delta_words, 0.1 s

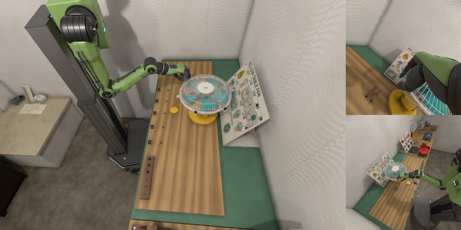R 24 682 790, 43 90 7, 89 -44 15, 14, tips 15 29 125, 14 72 126, 6 43 74, -10 40 66. Base. Camera 887, -5 79 61, 100 7 0

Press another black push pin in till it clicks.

R left 1 down 12 away 1 tipleft 2 close 14t500500500i502483497m500500500r500500500 B500500500
